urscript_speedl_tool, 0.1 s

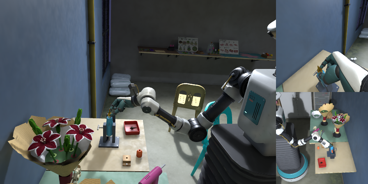R -109 505 873, -65 67 -36, -49 0 87, 2, tips 12 35 123, 16 60 125, 7 44 67, -10 40 59, -21 39 54. Base. Camera 697, 3 39 92, 100 -7 0

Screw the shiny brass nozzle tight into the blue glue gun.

speedl(in_tool([0.000, 0.000, 0.000, 0.00, 0.00, 0.00]), a=5)
rq_move(255)
set_thumb([0.015, -0.005, -0.001])
set_index([0.000, 0.000, 0.000])
set_middle([0.001, 0.001, -0.023])
set_ring([0.000, 0.000, 0.000])
set_little([-0.005, 0.010, -0.009])
set_base([0.000, 0.000, 0.00])
